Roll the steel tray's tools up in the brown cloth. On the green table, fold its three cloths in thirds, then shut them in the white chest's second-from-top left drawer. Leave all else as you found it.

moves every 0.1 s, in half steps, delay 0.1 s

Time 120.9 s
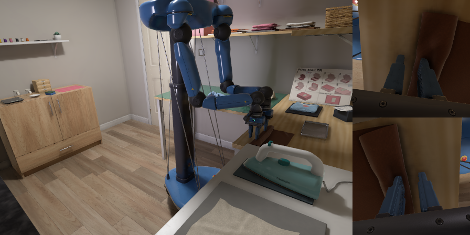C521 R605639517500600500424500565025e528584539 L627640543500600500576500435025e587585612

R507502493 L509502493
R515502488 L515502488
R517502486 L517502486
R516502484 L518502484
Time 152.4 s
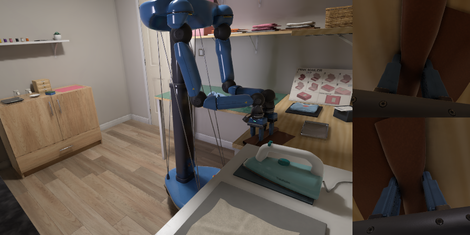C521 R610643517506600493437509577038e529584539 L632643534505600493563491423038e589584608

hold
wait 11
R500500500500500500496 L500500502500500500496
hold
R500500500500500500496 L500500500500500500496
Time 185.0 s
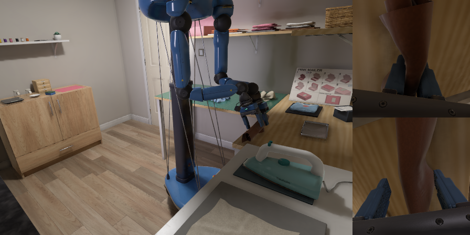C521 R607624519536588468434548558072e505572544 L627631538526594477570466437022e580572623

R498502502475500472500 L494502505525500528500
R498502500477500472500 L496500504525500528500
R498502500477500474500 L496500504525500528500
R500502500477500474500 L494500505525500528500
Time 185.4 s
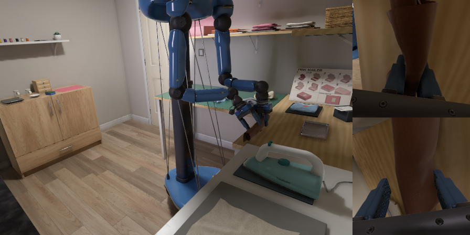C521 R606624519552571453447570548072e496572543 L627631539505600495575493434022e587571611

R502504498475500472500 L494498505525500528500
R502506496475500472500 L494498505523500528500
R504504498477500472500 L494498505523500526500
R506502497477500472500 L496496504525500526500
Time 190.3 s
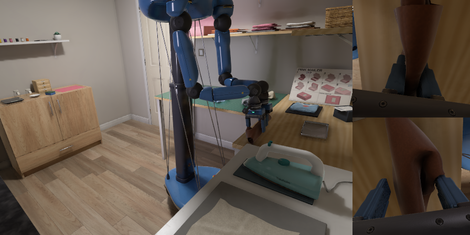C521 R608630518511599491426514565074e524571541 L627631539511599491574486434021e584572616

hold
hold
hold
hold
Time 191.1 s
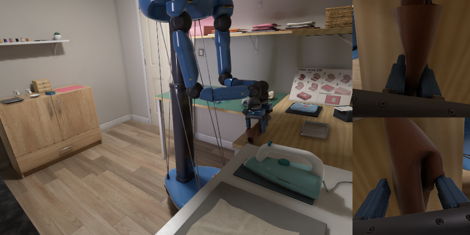C521 R608631518511599491426514565074e524571541 L627631539511599491574486434021e584572616

R494482505500500500514
R495480507
R494478505500500500516
R496470502
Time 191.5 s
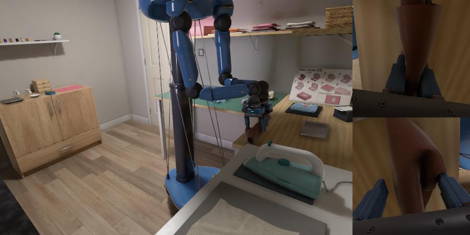C521 R607627519511599491426514565090e523571541 L627631539510599491574486434021e584572616

R498464502
R498460502
R498462500
R500478500
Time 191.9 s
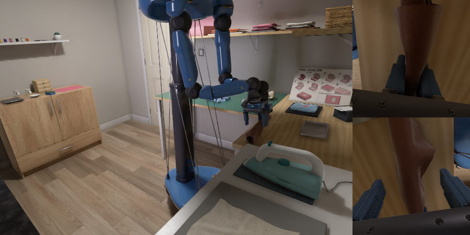C521 R607619519511599491426514565090e523571541 L627631539510599491574486434021e584572616

hold
hold
hold
hold
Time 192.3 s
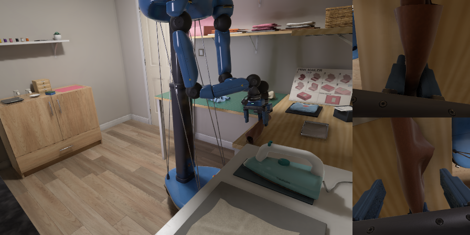C521 R607617519511599491426514565090e523571541 L627631539511599491574486434021e584572616

hold
hold
hold
hold
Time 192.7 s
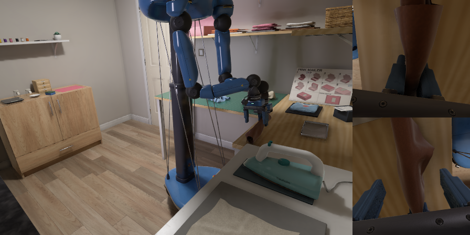C521 R607617519511599491426514565090e523571541 L627631539511599491574486434021e584572616

hold
hold
hold
hold
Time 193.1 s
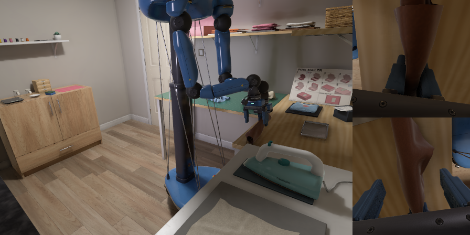C521 R607617519511599491426514565090e523571541 L627631539511599491574486434022e584572616

hold
hold
hold
hold
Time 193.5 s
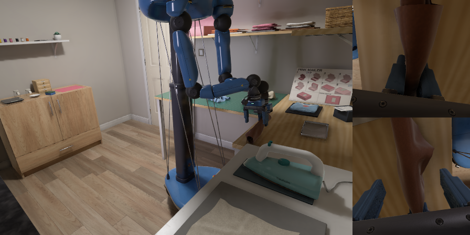C521 R607617519511599491426514565090e523571541 L627631539511599491574486434021e584572616

hold
R497506488510500495500 L512500501
R494514477519498490500 L524502500
R493518473521498490500 L528502497
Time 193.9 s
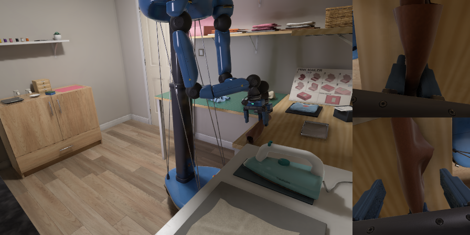C521 R607618518512599494426513566090e523571541 L628631539510599491574486434021e585572615

R493518473521498490500 L526502497498500498500
R495518472521498488500 L528502499498500498497
R493518473523498488503 L528500499
R493516475523498488500 L528500499500498498500
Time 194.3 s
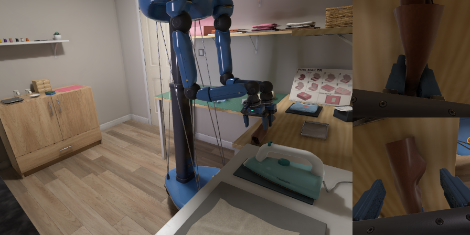C521 R605623511522597513426508566090e520571538 L635632538511599490574485434021e587571612

R493516475521498488500 L526502499
R493516473521498488500 L528502499498500498500
R493516473521496490500 L528502499498500498497
R493516473521496490500 L526502499
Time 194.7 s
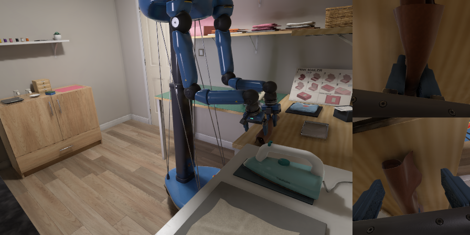C521 R604626506529592527425504566093e521571536 L640632538512599489574484435021e589571611

R493514475521498490500 L526500499
R494508485 L516500498
R498502496504500498500
hold
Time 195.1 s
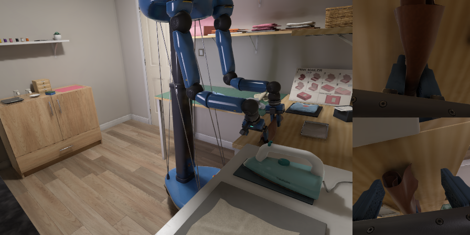C521 R602629501534585540424500565093e523570531 L645633538512599489574483435021e591570609

hold
hold
hold
hold
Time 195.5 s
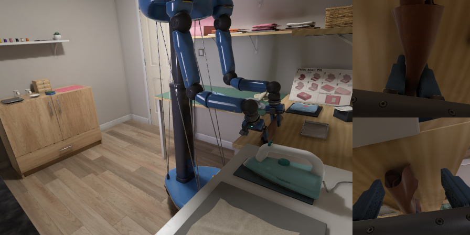C521 R602629501535585540424500565093e523570531 L645633538513599489574483435021e591570609

hold
hold
hold
hold
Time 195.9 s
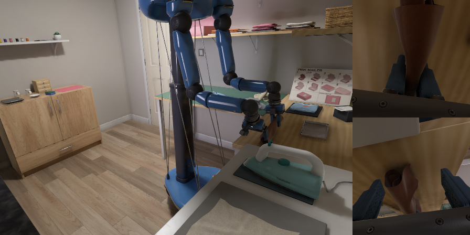C521 R602629501535585540424500565093e523570531 L645633538513599489574483435021e591570609

hold
hold
hold
L502496498489500493500
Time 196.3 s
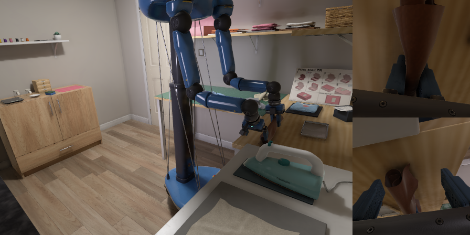C521 R602629501535585540424500565093e523570531 L645633538513599489574483435021e591570609

L504492496480500486500
R500498500 L504488496476498482500
L504488496476498482500
L504488496476498484500
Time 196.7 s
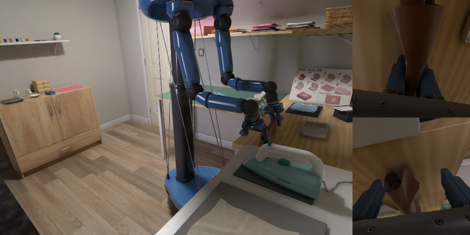C521 R602629501535585540424500565093e523570531 L646631537521595478572470438021e587571615

L503488494476498484500
L506490495476498482500
L504490496478498482500
L504486496476498484500
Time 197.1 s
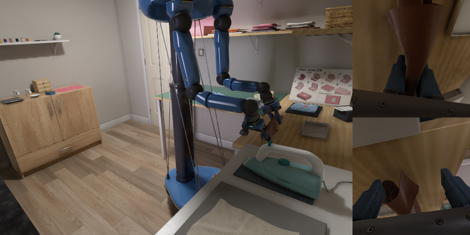C521 R602629501535585540424500565093e523570531 L647629536535585460567448447021e580572625

L502488496478500486500
L502492498487500491500
hold
hold
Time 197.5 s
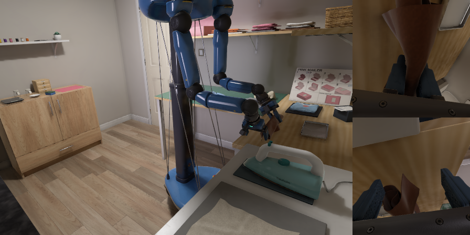C521 R602629501535585540424500565093e523570531 L647627535542576450563436455021e577572629

hold
hold
hold
hold
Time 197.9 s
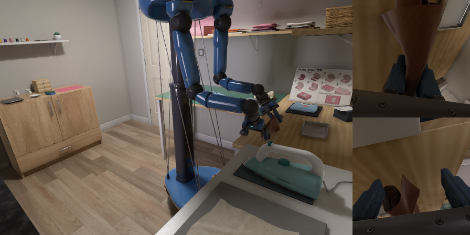C521 R602629501535585540424500565093e523570531 L648627535542576450563437455021e577572629

hold
hold
hold
hold
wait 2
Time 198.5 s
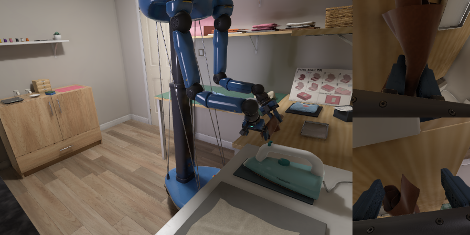C521 R602629501535585540424500565093e523570531 L648627535541576451563437455021e577572629

hold
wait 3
R492506501 L498508502500500498500
R486510499 L498518502
R484512500 L496520502502500498500
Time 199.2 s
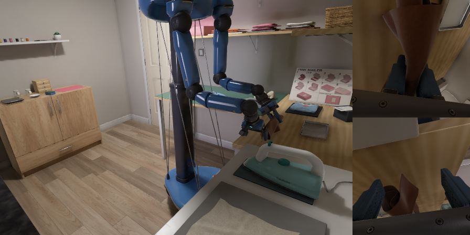C521 R601630501535585540424500565093e523570531 L647628535542576451562436455021e577572629

R484510500 L496518504502500498497
R484508504 L491518509
R487506509 L483518514502500500500
R487506511 L480516516
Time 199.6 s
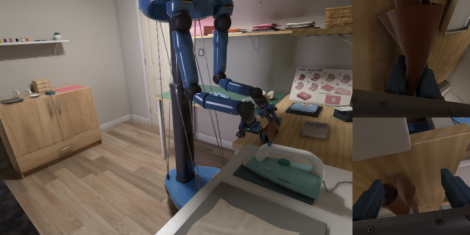C521 R598632502535585540424500565093e521571532 L646633537543576451562436454021e576572630

R487504511 L480514518502500498500
L480512518502500500500
L478512518504500502500
L478510518504500502500
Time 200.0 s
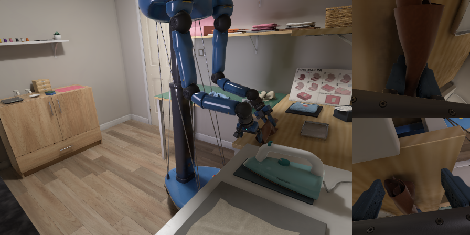C521 R596633503535585540424500565093e519571535 L641636541543577453561437453021e574572634

L480510518504500502500
L482508518504500504500
L482504516504500504500
L482504516504500502500
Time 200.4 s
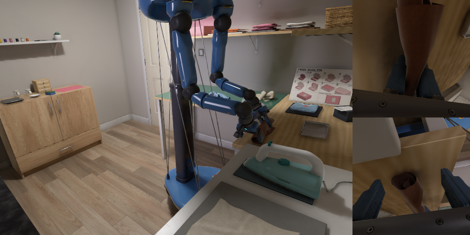C521 R596633503535585540424500565093e519571535 L637638545542579456562439451021e572572637

L482506516504500502500
L481504514504502504500
L483502514
L491502509502500502500
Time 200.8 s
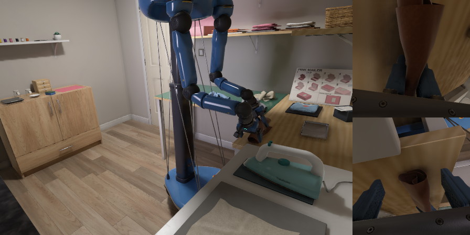C521 R596633503535585540424500565093e519571534 L633639548540581458563442448021e571571640

hold
hold
hold
hold
hold
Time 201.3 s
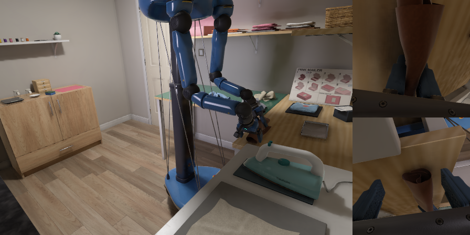C521 R596633503535585540424500565093e519571534 L632639549540582459563443448021e571571640

hold
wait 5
L498502502509500507500
L496506502516500514500
L498508500518502516500
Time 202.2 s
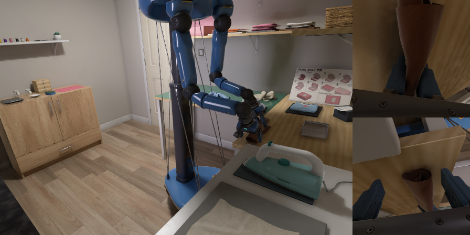C521 R596633503535585540424500565093e519571534 L632639549537585462566448446021e571571639

L498508502520502516500
L498508504522500518500
L498506502522500522500
L498506502524500522500
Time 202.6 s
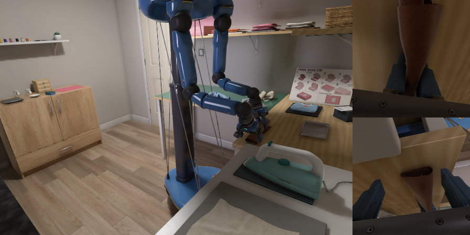C521 R596633503535585540424500565093e519571534 L632642549522595478572469438021e577572629

L496504502522500520500
L498502502513500513497
hold
hold
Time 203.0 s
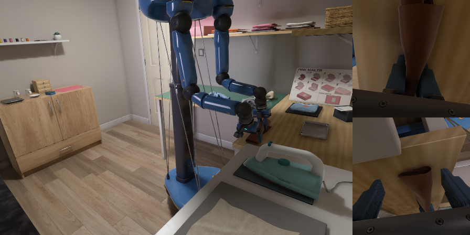C521 R596633503535585540424500565093e519571535 L631642550513598488574483435021e581572623

L498500502500500500500
hold
hold
hold
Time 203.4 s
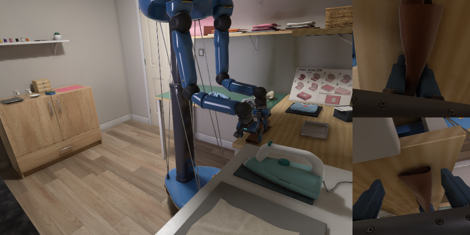C521 R596633503535585540424500565093e519571535 L631642550513598488574483435021e581572623

hold
L500498500502500502510
L500498500502500504512
hold
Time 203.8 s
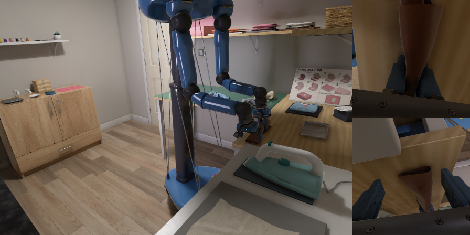C521 R596633503535585540424500565093e519571534 L631642550511599489574484435021e581572622

L500500500502500502517
hold
L498498500502500502506
hold
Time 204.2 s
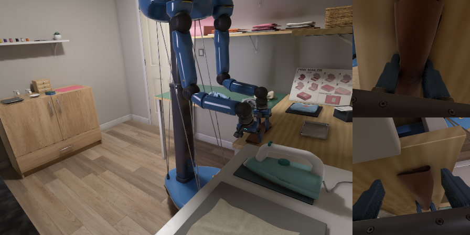C521 R596633503535585540424500565093e519571535 L631642550510599491574486435044e582572621

L500498500502500502505
hold
L500500500502500502505
hold
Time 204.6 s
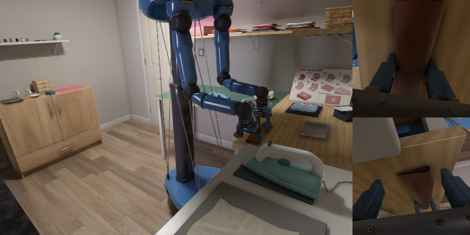C521 R596633503535585540424500565093e519571534 L631642550509599492575488434054e582572621

L498498500500500502505
L498498502502500504500
L500500502502500504505
L500500500
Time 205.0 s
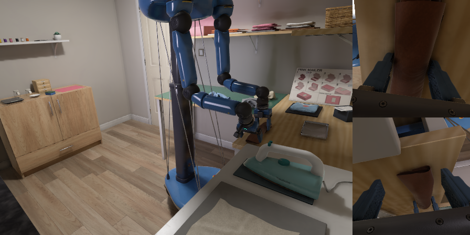C521 R596633503535585540424500565093e519571534 L631642550507600494575490434064e583572620

L500500500502500502504
hold
L500498500500500500504
hold
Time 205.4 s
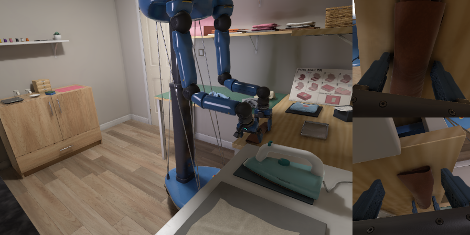C521 R596633503535585540424500565093e519571534 L631642550506600495575492434072e583572619

L500498500500500500504
L500490500
L500482500500500500504
L498478500
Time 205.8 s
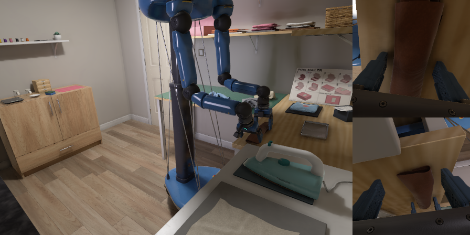C521 R596633503535585540424500565093e519571534 L631641550506600494575492434080e583572619

L498474500500500500503
L498464502498500498500
L500454502496500496500
L498450502495500494500
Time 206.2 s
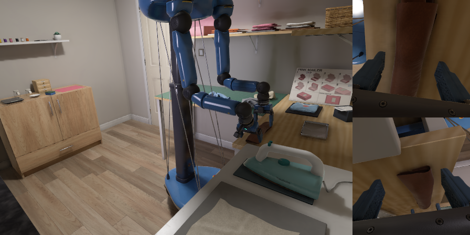C521 R596633503535585540424500565093e519571534 L631632550508599493575489434083e582572621

L498454502497500494500
L498472500
L500492500500500500503
hold
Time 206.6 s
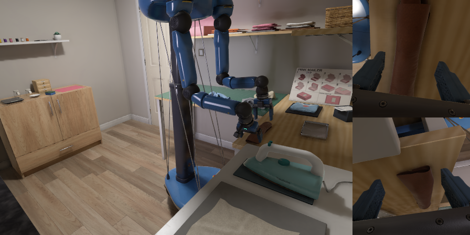C521 R596633503535585540424500565093e519571534 L630626550510599491574486435083e581572623

L500500500
hold
hold
hold
L518502518491500511500
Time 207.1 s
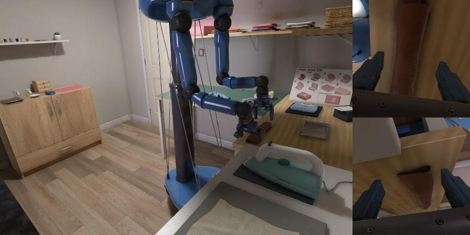C521 R596633503535585540424500565093e519571534 L630626550510599491574487435086e581572622

L534504535484502522505
L541506542482502524500
L541506542482500524503
L539506542483500526500
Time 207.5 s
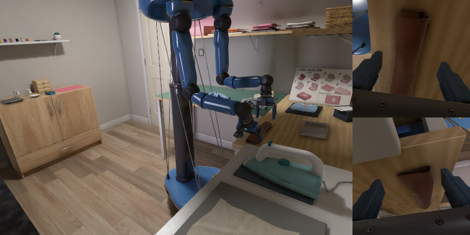C521 R596633503535585540424500565093e519571534 L638627558495598480576491435094e582572623

L539510542483500526500
L541518542480500524500
L541528542479502526500
L541534544479502526500
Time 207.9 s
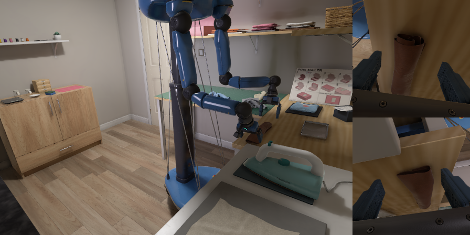C521 R596633503535585540424500565093e519571535 L645629566478592468577496436094e587572622

L540534540482502524500
L525520526490502515500
hold
L498500500
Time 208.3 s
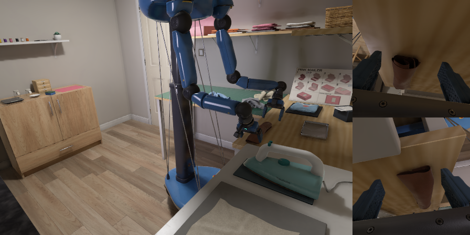C521 R596633503535585540424500565093e519571535 L653636574462581456576500435094e600570620

hold
hold
hold
R488490497499512506500 L501490510506486499500
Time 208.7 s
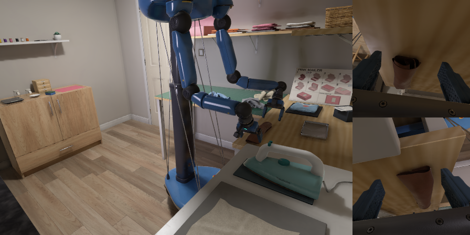C521 R596633503535585540424500565093e519571535 L653636574462582457576500435094e600570620

R475478493497524510500 L500478520510474499500
R467474491497530510500 L497472526512472499500
R467474491497530510500 L495472527514472499500
R469474491497528512500 L497474524514472501500
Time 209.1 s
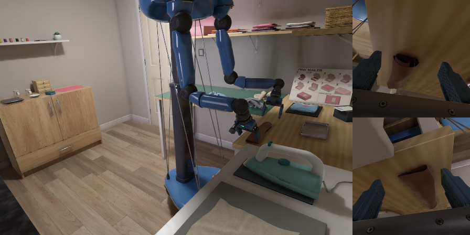C521 R592629502535587534435497576093e514572538 L653632577470585457585503447094e594571622

R471476489497528512500 L498476522512472501500
R471476489497530510500 L500476524512472501500
R469476491497530510500 L500474524512472501500
R469474491497528512500 L499474526514472499500
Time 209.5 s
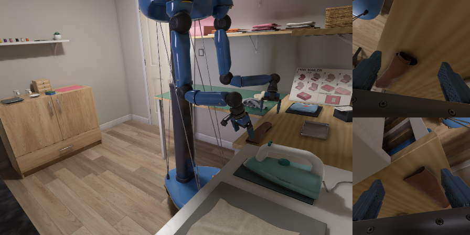C521 R584623499534591523457494590093e508572545 L652626583480590460595508470094e586572624

R467474491497528512500 L497474526514470499500
R467476491497528510500 L497476524512470499500
R465480490497528510500 L497476524512472501500
R462482486499530508500 L497478524510472499500
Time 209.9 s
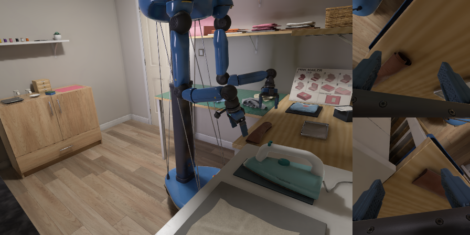C521 R577618498530594515475493597093e506572547 L652621588488593465599509491094e581572625

R460484484498532504500 L494482523506470499500
R456486482498532502500 L492484521504468498500
R452486483498532502500 L492484523504466498500
R452486483496532504500 L492484523504466498500
